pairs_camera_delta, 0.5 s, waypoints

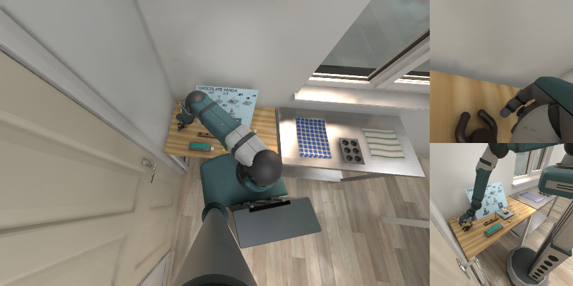R -255 -155 1132, 1 34 94, -66 -71 26, 49, tips 15 3 124, 15 90 125, 6 44 74. Base. Camera 1027, 0 -36 -93

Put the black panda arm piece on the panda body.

position x=-2 y=+5 z=+12 rotation rx=+0.2 ry=+0.0 rz=+0.1 grip=-1 thumb thumb_x=+0 thumb_y=+0 thumb_z=+0 index index_x=+0 index_y=+0 index_z=+0 middle middle_x=+0 middle_y=+0 middle_z=+0 | base forward=+0 left=+0 turn_left=+0.0
